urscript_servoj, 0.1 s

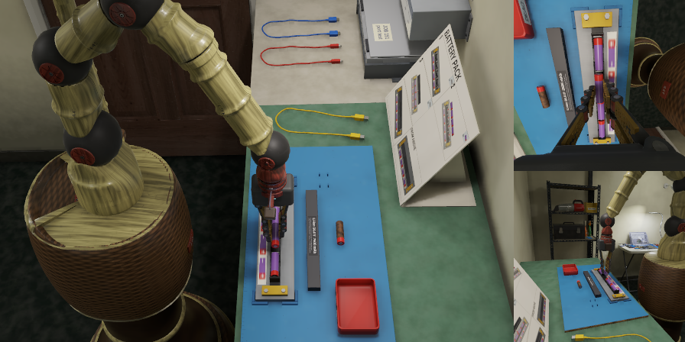R joints 6 -1 41 112 1 28 -101, 430 -41 82, 0 1 -100, -100 -6 0, 16. Torso joints 267. Camera 557 -970 1320, -11 67 -74, 99 10 -6
servoj([0.1094, -0.0195, 0.7155, 1.9612, 0.0133, 0.4867, -1.7553])
rq_move(224)
set_torso([0.267])

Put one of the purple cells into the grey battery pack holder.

servoj([0.1086, -0.0097, 0.7238, 1.9578, 0.0142, 0.4722, -1.7544])
rq_move(255)
